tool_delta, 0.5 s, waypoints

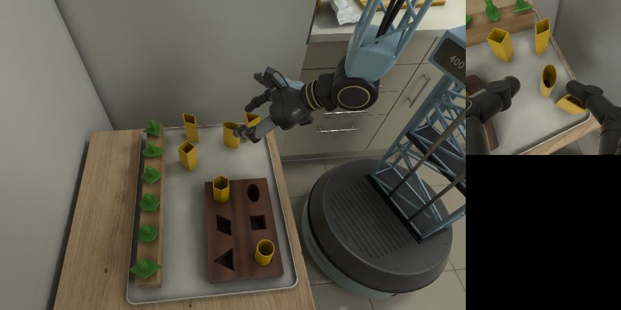R 47 560 514, -68 68 27, 34 -3 94, 59, tips 0 -43 176, 30 125 157, 0 40 178, -30 125 157. Camera 709, 2 81 58, 100 -2 0

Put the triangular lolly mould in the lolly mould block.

R474558523503500497499t500499500i500500500r500500500
